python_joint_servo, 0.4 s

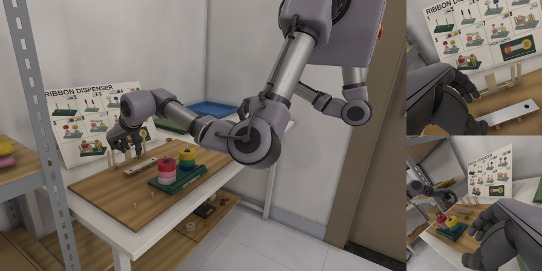R joints -26 -4 138 57 -84 8, 271 -42 175, -30 81 -50, 94 34 0, 29, tips 15 25 125, 22 69 126, 5 69 125, -13 70 122, -33 70 109. L joints -1 31 106 37 -61 18, 499 373 106, 6 -29 -96, -99 -10 -3, 40, tips 15 -19 125, 23 -74 126, 5 -75 125, -11 -40 66, -27 -37 59. Torso joints 522. Base. Camera -102 835 437, 53 -77 -35, -82 -57 3
right.servo_j([-0.454, -0.078, 2.410, 1.002, -1.463, 0.138])
right.gripper.move(0.029)
right.move_thumb(0.015, 0.025, 0.125)
right.move_index(0.022, 0.069, 0.126)
right.move_middle(0.005, 0.069, 0.125)
right.move_ring(-0.013, 0.070, 0.122)
right.move_little(-0.033, 0.070, 0.109)
left.servo_j([-0.013, 0.537, 1.842, 0.640, -1.068, 0.321])
left.gripper.move(0.040)
left.move_thumb(0.015, -0.019, 0.125)
left.move_index(0.023, -0.074, 0.126)
left.move_middle(0.005, -0.075, 0.125)
left.move_ring(-0.011, -0.040, 0.066)
left.move_little(-0.027, -0.037, 0.059)
torso.move(0.522)
base.move(0.000, 0.000, 0.000)

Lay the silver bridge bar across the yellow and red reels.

right.servo_j([-0.454, -0.076, 2.410, 1.003, -1.463, 0.139])
right.move_middle(0.005, 0.068, 0.125)
right.move_little(-0.033, 0.071, 0.109)
left.servo_j([0.059, 0.524, 1.780, 0.691, -1.131, 0.189])
left.move_middle(0.005, -0.074, 0.126)
